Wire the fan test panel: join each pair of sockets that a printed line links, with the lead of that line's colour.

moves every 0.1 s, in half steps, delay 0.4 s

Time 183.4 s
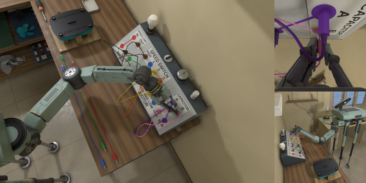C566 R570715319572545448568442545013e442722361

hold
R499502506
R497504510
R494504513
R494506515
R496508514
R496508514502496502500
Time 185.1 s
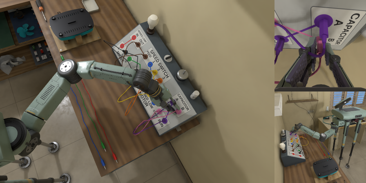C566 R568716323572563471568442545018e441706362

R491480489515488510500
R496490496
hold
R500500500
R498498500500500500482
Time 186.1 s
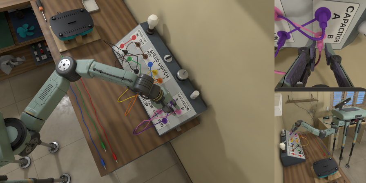C566 R566713321570570484568443545017e442696360

hold
hold
hold
R504506502
R506510503e498500500
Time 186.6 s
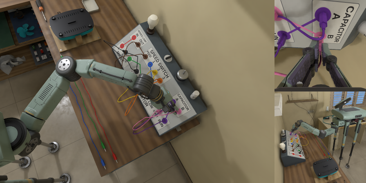C566 R566713321570570484568442545005e442696360

R507516505
R509520507
R511522507
R513524508
R513526508
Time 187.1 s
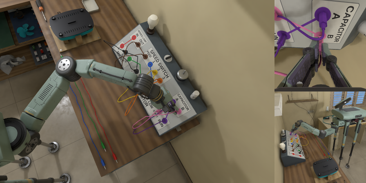C566 R567713321570570483568442545005e442696360

R513528510
hold
hold
R505514505
R502508504
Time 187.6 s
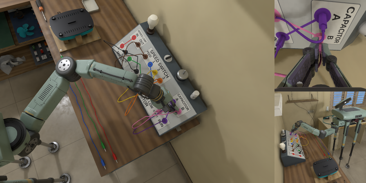C566 R568714322570569483568442545005e442697360

R500504502
R498500502
hold
hold
R498500502500500500512
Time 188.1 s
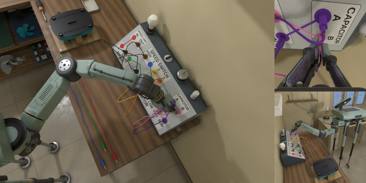C566 R567714322570569483568442545005e442697360

hold
hold
hold
hold
hold
R490490501
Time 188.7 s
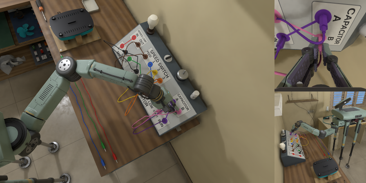C566 R567714322570570483568442545011e442697360

R471470503
R453462503506504501503e464472512
R445470502518510500500
R454484501530518502504
R468500500542528503500
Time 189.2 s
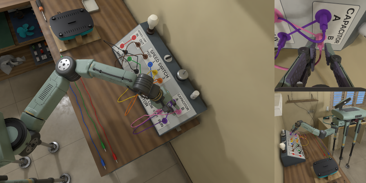C566 R566713322570570483568442545018e441696360

R480506498550534504500
R484508498552534506500e501468488
R486506496551536508500e502466486
R486506496551536508500e506474487
R486506496549536510503e515498492
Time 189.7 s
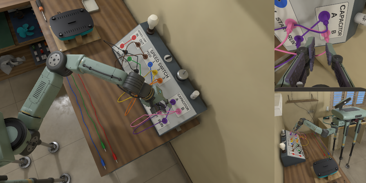C566 R554707322567573491574435517022e434690362

R488508499549536512503e515498492
R488508499547538512500e513490489
R488506497547538514500e519502490
R490506499547536516500e521500488
R494508499543534515500e520496488
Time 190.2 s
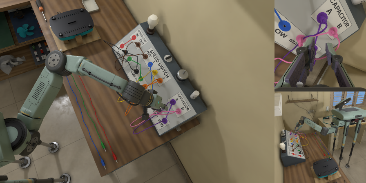C566 R551709322562579504575442468022e435684359

R496506500537532514500e521504490
R496508500533528514500
R500510500527522513500
R502508500523520511500
R504506500515514508500
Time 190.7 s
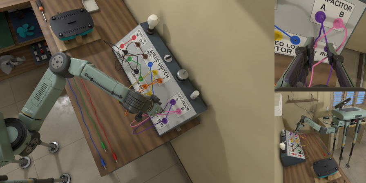C566 R548711321555581519560478423025e440683356

hold
hold
hold
R505510505494504497497
R511522509489508495500
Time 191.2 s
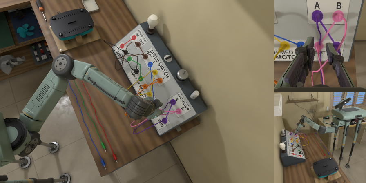C566 R548713321551582526546500411025e443682354

R517532512485512492500
R521534512483514490500
R521532512485512490500
R517528510489508493500
R515524508494504497500
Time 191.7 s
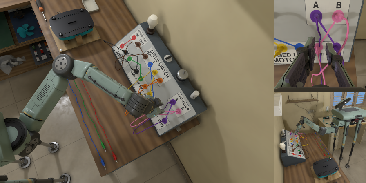C566 R550716322554582520542494410022e442685356

R513522508
R511518505
R508514503
R504506500
R502502500
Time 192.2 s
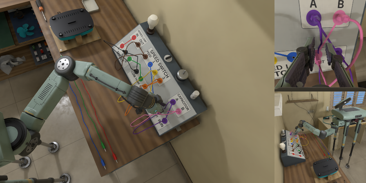C566 R554723325560580508535483408022e440697361

hold
R500500500500500500478
R500500500
hold
hold
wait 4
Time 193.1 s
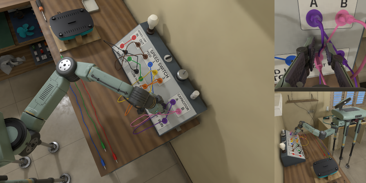C566 R556726326560580508534483408022e441699360

hold
hold
hold
hold
hold
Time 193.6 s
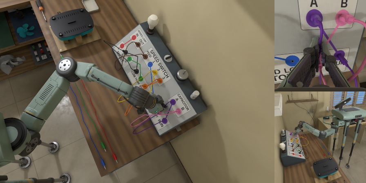C566 R556726326559580508535483408003e441699360

hold
R502500496
R505502495
R507502493
R505500491
R505500491
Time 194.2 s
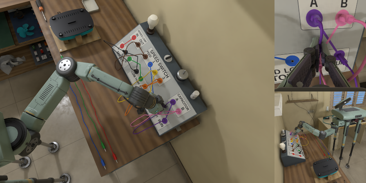C566 R556726326559580508535483408002e441699360

R505498491
hold
hold
hold
R503500494496502498500e496496502
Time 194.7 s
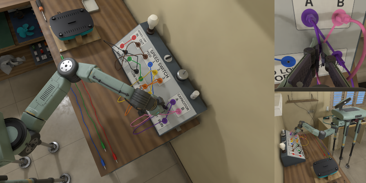C566 R557727324559580508535484408002e443699360

R503500490495504495500e496504504
R501502490495504495500
R501502492496504498500
R501502492
R501500490
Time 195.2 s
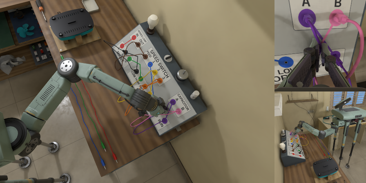C566 R558726323560580506534482408002e443698359

hold
hold
hold
R500494504
R495486507
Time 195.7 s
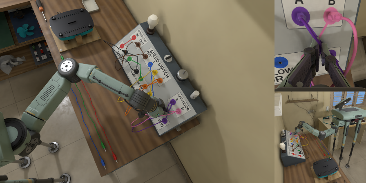C566 R558727320561579503531479407002e443700360

R491478509499498508500
R489476509498498514519
R489478509500496520500
R489480509501496526500
R489480505501496528500
R487482505500494530500e534462464
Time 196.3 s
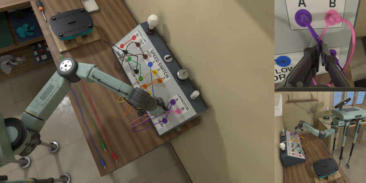C566 R557724322560580503532480408002e443699360

R484486502500494530500e532464464
R480486500500494530500e532472464
R480494498498494530500e530480465
R480502496499496528500
R485508494501496522500
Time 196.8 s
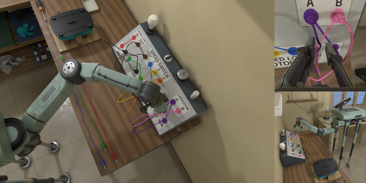C566 R554719324540592505539488409021e450690353

R489510493502496516500
R492508497
R498502500500500502500
hold
R500500500
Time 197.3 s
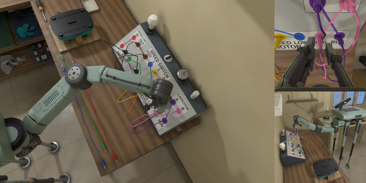C566 R549718323515599506545498411021e458685344

R500502500500500500497
R502510502
R504516502
R506520503
R504520500
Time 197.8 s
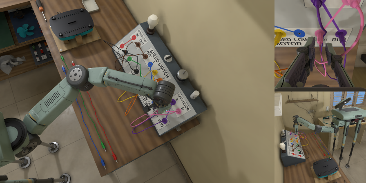C566 R548718322511599506546500411021e459686343

R502516500
R502510500
hold
hold
R500500500500500500481
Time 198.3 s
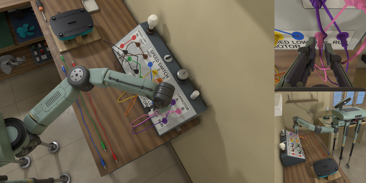C566 R549723323511599506546500411018e459688344

hold
hold
hold
hold
hold
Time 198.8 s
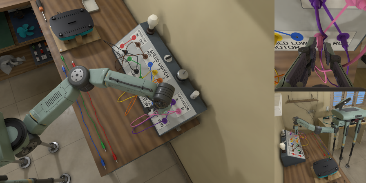C566 R549724323511599506546500411014e459688344

hold
hold
R502504502
R504508502
R507512505
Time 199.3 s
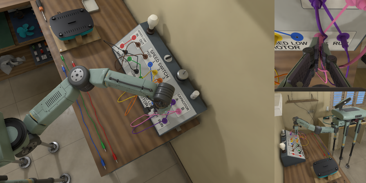C566 R549724323511599506546500411005e459689344

R509516505
R511520507
R511522507
R511520507
R513522508
hold
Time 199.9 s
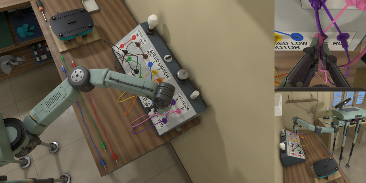C566 R550724323511599506546500411005e460689343

hold
R507516505
R504510502
R502504502
R500500500
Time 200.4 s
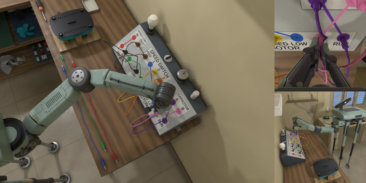C566 R550724323510599505546500411005e461689343

hold
hold
R500500500500500500512
hold
hold
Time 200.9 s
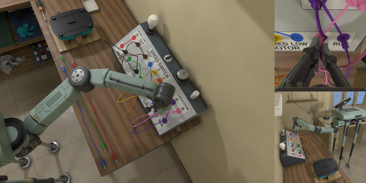C566 R550724323511599506546500411005e460689344

hold
hold
hold
R498484500e496484496
R494456497
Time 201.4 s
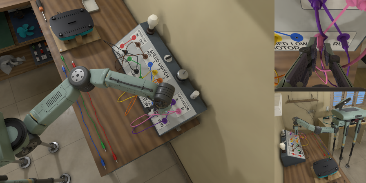C566 R550724323511599506546500411017e460689344

R491422495500500500503
R489396493
R482392486500508500500e500446470
R471400474498522502500e493448477
R462432463498540502500e487468494
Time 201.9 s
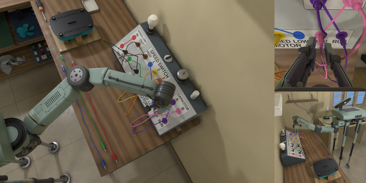C566 R549718323511599506546500411018e459686343

R457474457498554502500e482496516
R451504452496562502500e478514532
R444518445496564500500e479524538
R439526436496564498500e477532540
R435534432494564497500e479536538
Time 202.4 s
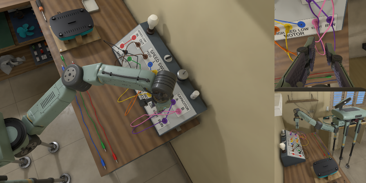C566 R542695316512599502526499403021e458675338

R430540429494566497500e480538536
R430542429495564495500e474522531
R424550423495566493500e476530531
R423558420495566493500e489544527
R426564425495562493500e497554522
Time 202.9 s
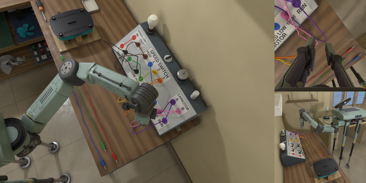C566 R526700300512599492468497405021e452681347

R428568425495558491500
R435570434495546493500
R448576448496528496500
R466574466498512500500
R482564482e499532506
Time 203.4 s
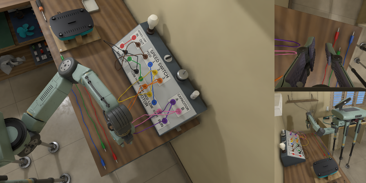C566 R506715280512598482421498439021e447690355

R493546491e495520507
R498524498
hold
hold
hold
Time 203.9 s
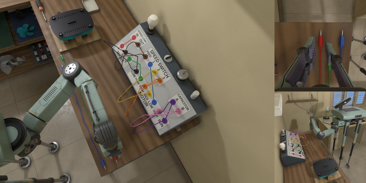C566 R496733270511597479411500454021e448703357

R500518500
R500536500
R500542500
R500540500
R500536500
R498530500
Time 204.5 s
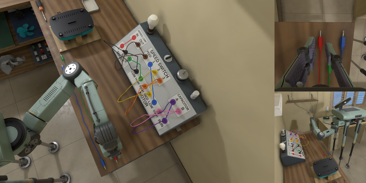C566 R496736270511597478411500454021e448705358

R500522500
R500516500
R500510500
hold
R500504500500500500488
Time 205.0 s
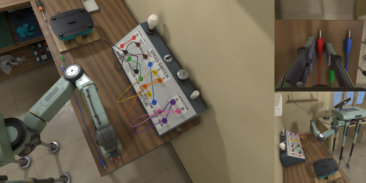C566 R496745270511597478411500454021e447711359

hold
hold
hold
hold
hold
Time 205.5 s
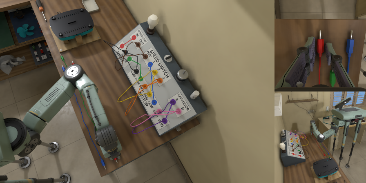C566 R496748270511597479411500454020e447713359

hold
R498502498500500500490
hold
hold
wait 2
R498474502e500482498
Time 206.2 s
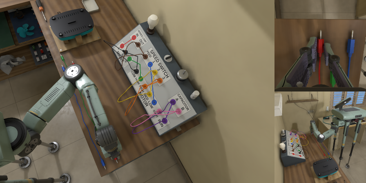C566 R497748270512597479411500454013e447713359

R497444510e496466500
R494418532502502500500e483454506
R491410557506502499500
R486418587519506492500e443436522
R479434610532510486500e414418526
